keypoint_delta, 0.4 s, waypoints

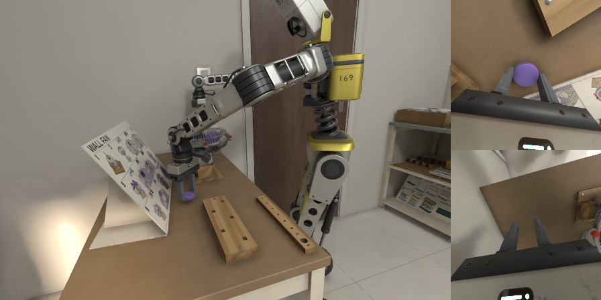R -141 175 1211, 1 100 0, 29 0 -96, 32. L -154 348 693, 0 100 1, -47 1 -88, 49. Base. Camera 371, -2 28 96, 100 6 0

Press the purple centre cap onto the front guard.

R500500500 L500450501505499507495501489 B500500500
